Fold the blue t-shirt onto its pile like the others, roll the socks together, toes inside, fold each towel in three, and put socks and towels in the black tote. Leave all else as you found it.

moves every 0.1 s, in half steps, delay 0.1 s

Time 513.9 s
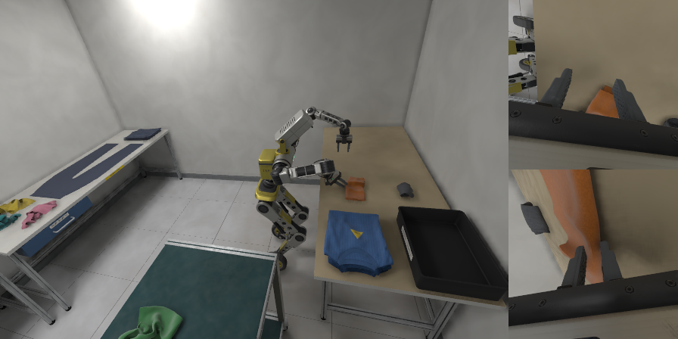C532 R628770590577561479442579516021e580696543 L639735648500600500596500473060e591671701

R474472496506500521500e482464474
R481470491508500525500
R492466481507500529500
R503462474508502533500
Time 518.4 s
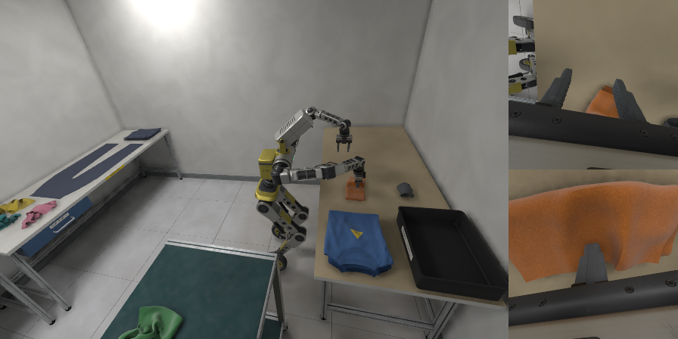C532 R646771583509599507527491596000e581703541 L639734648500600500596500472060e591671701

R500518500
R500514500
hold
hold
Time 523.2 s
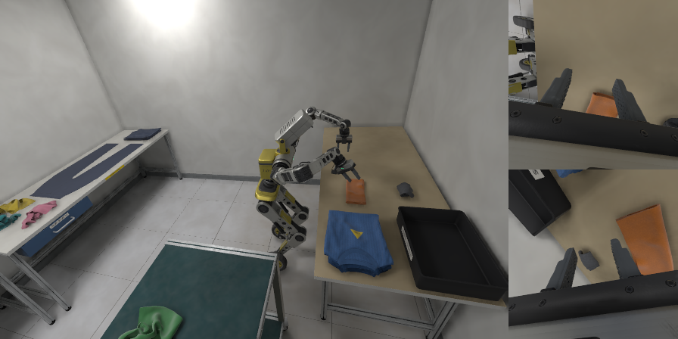C532 R621722539557579477436560548050e539675504 L639734648500600500596500472060e591671701

R478464463483472493500
R476464463481470493500
R479468465483472493500
R487480477490484495500
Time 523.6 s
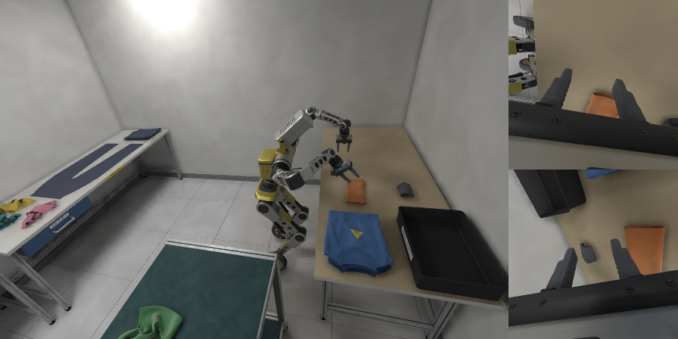C532 R617714531566572480432569524050e526679497 L639734648500600500596500472060e591671701

hold
hold
hold
R500500500500500500500
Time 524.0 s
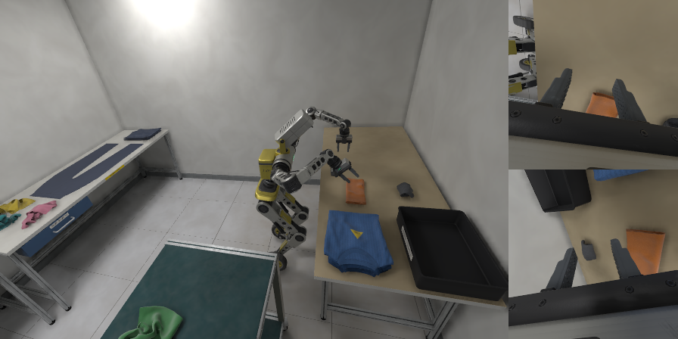C532 R615712529568571481432571519050e522682494 L639734648500600500596500473060e591671701

L501498502
L502498506499500498500
L504494511
L504492520499502498500
L506488525501504496500e484494515
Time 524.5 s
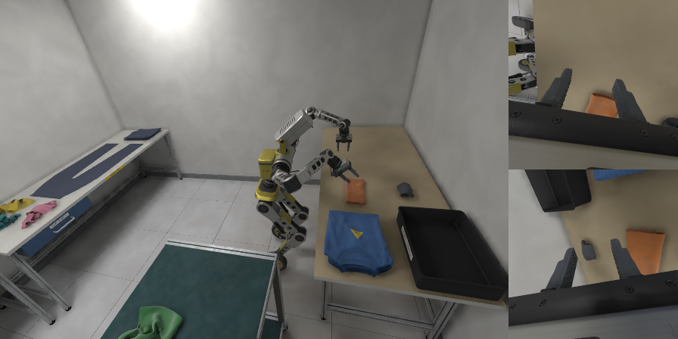C532 R615712529568571481432571519050e522682494 L639733649501600500596499472060e590671702

L506484532500504494500e480490517
L505482536500504494500e477492522
L505482542500506494500e474494525
L504480547500506494500e471496528
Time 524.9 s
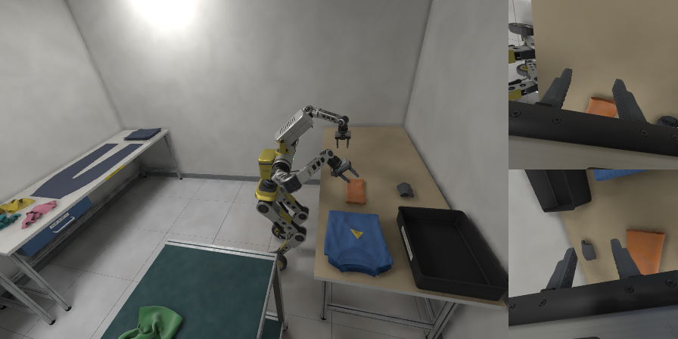C532 R615712529568571481432571519050e522682494 L641730656505600500595495469060e586670706

L501478552500506494500e468498531
L501478556500508494500e464498532
L499480559498510492500e462502535
L495480560498512492500e459506538
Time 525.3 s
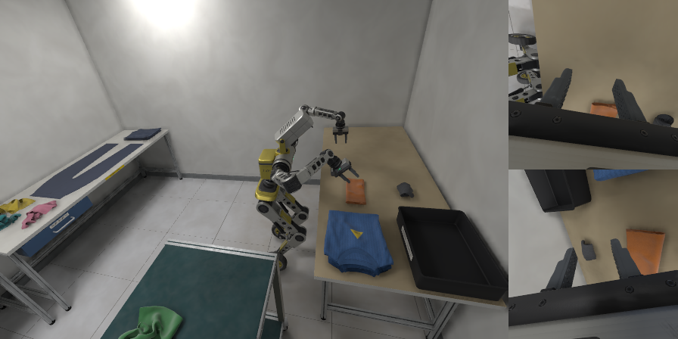C532 R615712529568571481432571519050e522682494 L641725668510599499593490464060e580669712

L492484561498512492500e459510538
L489488560498514492500e458514540
L488492558496516493500e460520540
L486496557496518493500e460526540
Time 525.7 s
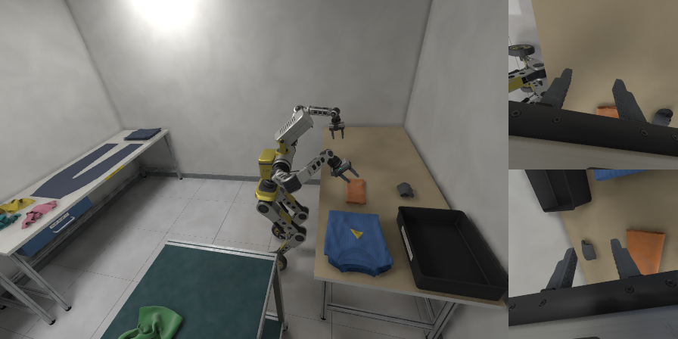C532 R615712529568571481432571519050e522682494 L639722681516599495588484455060e570672721

L484500551496522493500e461530537
L482506543494524494500e463536536
L484512536494526494500e467542535
L484516528493530492500e472544532
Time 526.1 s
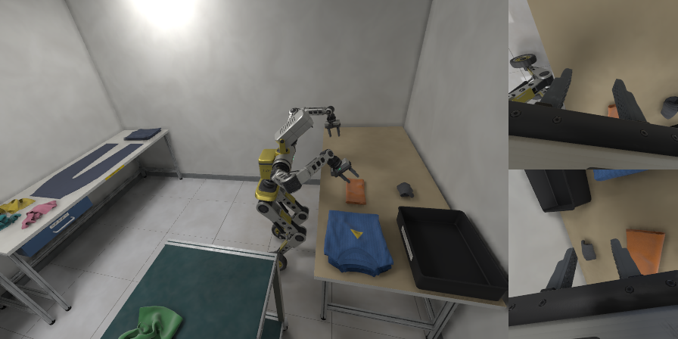C532 R615712529568571481432571519050e522682494 L635723691520597487578476442060e562679729

L485520519491534490500e476552530
L488522508491536490500e483554526
L493524498493538490500e492556521
L497526490496540487500e499556517
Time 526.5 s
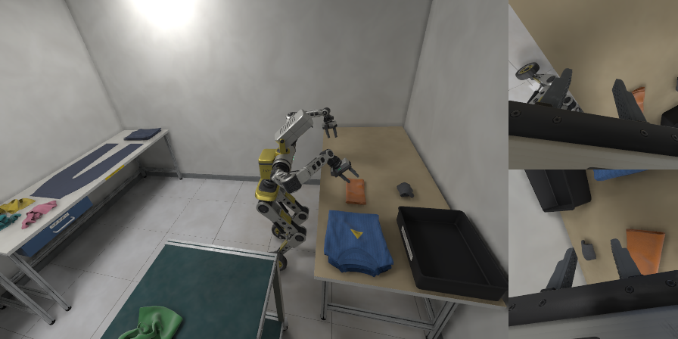C532 R615712529568571481432571519050e522682494 L632727694522594475559467426060e556690736

L502526485497540484500e504556513
L509526481499540482500e507556510
L515524474502542479500e518548503
L517522466504542478500e523546501
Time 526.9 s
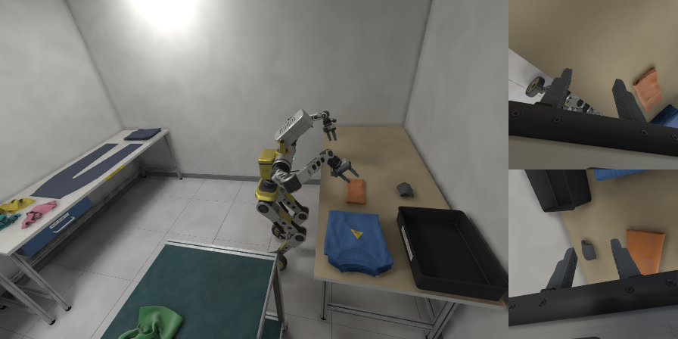C532 R615712529568571481432571519050e522682494 L634733691525591466529460413060e557702739

L517518459506544477500e529540498
L519510452509546474500e533532492
L520508448511546474500e536530489
Re500502500 L520502442511548474500e540524486
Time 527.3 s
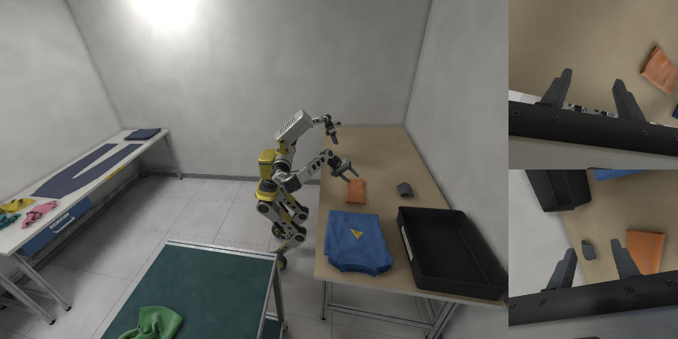C532 R615712529568571481432571519050e522682494 L637736682529588462491463407060e563711738

L519496440513548473500e543516483
Re500500500 L517488434517552468500e544506480
L516486435520550469500e542500481
Re498496501 L513482441520546469500e540492479
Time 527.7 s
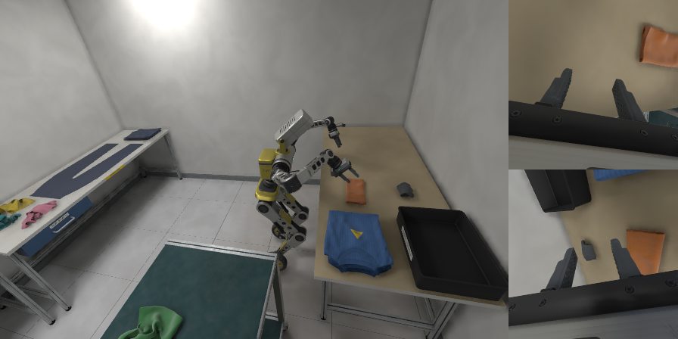C532 R616712529568571481432571519050e522682494 L641735669533586461452479415060e572714735

Re496498501 L512482442522546468500e537486478
R500500500 L510476445522544468500e535482477
L509474447524542470500e534476475
L506474452526540469500e527470479
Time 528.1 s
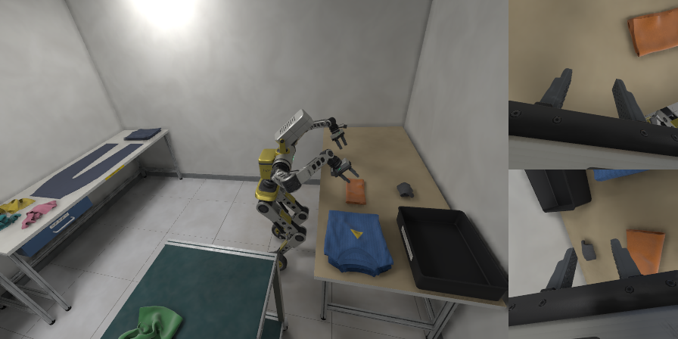C532 R615712529568570481432571519050e522681494 L644730656539584463424507435060e580712730

L505474456526536469500e525466478
L505472461527534471500e523468478
L505474467527532473500e520466477
L504474472528530475500e514466483
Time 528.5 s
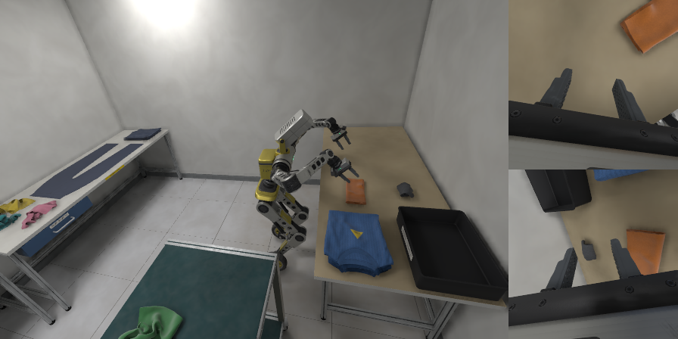C532 R615712529568571481432571519050e522681495 L645725647548581468415536462060e586705725

L503474476526528475500e508464485
L502474479524524476500e504464486
L501476483525522478500e504466486
L502478487523520480500e502468487
